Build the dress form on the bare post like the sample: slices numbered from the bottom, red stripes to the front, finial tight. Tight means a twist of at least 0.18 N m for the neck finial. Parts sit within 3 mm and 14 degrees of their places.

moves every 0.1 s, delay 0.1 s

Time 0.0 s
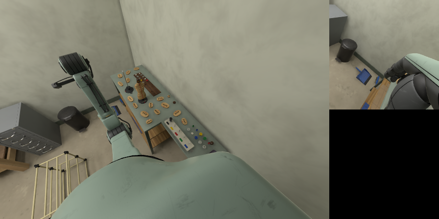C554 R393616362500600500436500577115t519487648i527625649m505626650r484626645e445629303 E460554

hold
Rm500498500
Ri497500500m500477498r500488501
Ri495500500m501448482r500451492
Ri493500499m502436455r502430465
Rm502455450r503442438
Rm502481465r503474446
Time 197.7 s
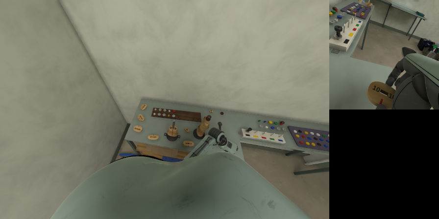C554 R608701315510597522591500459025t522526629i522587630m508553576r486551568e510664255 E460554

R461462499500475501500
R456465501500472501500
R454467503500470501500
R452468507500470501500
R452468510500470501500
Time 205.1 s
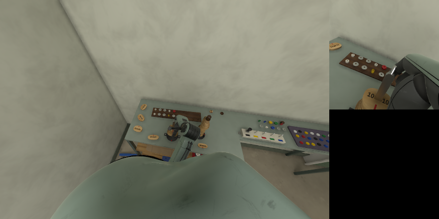C554 R519680341472596505518500598082t519487647i520626648m508552589r486549580e495667242 E460554

hold
R502490501500498499500t500507502i500498501
R505478503499495498500t500510501i499495501
R505465506499492496500t500513501i499492501
R500457510499490494500t500512500i500491501
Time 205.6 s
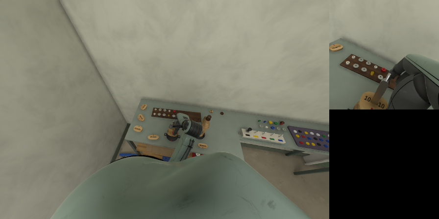C554 R520671342475597503511500599069t519498649i519619650m508552589r486549580e499666250 E460554

R482467517499492493500t500511500i500491500
R464485523499494492500t500505500i500490500
R455504526499496493500t500506500i500490500
R454517528500498495500i500499500
R456524532501497496500t500508500i500497501m500500498r500500498
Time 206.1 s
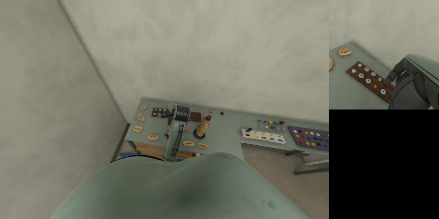C554 R503666354488599499501501600050t519509649i519605650m508552589r486549580e499665261 E460554

R460526535501496497500t500501500i500497500m499500500r500499500
R463526537501495497500i500498500m500500501
R464526539501493497500t500504500i500495500m500500499r500500499
R465526541501492497500t500499500i500499500m500500501r500501500
R466526542502491498500t500501500
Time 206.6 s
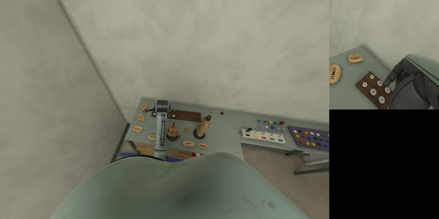C554 R482680375495600498490502599044t519514649i519601650m508552588r486548579e493662270 E460554

R467527541502490497500t500497500m500500501r500500501
R467528539502488496500
R466529538503486496500i500499500
R466530537503484496500
R471528534503482496500
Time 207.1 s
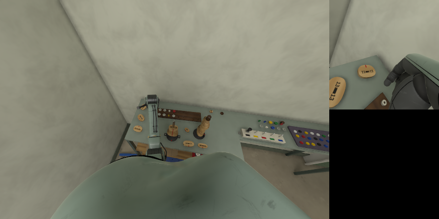C554 R464695396503600500465502594047t520511649i519601650m508552590r487548580e487655286 E460554

R476525531504481496500
R480522528504482497500
R484518525504484498500
R488515524504485498500
R489514523503485498500
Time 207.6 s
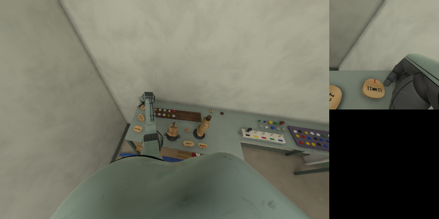C554 R453706411509599507437501578047t519511649i519601650m508552590r487548580e483645302 E460554

R491512520503486499500
R493510517503489499500
R497507510502494499500
R500502504501498500500
hold
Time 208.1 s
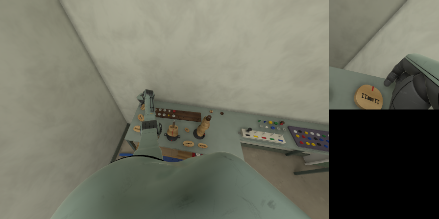C554 R449711419510599511425501566047t519511649i519601650m508552590r487548580e482635313 E460554

hold
hold
hold
hold
R501500500
hold
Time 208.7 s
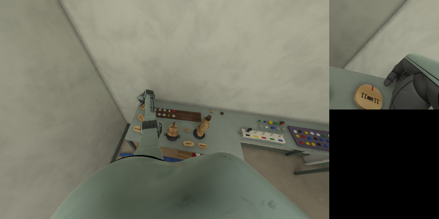C554 R449711419510599512425500566047t519511649i519601650m508552590r487548580e482635313 E460554

hold
R497504498t500501500
R493510497t500502500
R493516497500499501500t500506500i500496500m500500498r500500498
R494518498501499501500t500501500i500498500m500500501r500499500
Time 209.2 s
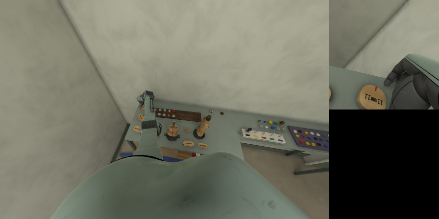C554 R447715418509599512424500565044t520513649i519600650m508553589r487548579e481634314 E460554

R497516498501500501500t500504500i500497500m500500499r500500499
R499511499501500501500t500498500i500501500m500500501r500500501
R501508499501500501500
hold
hold
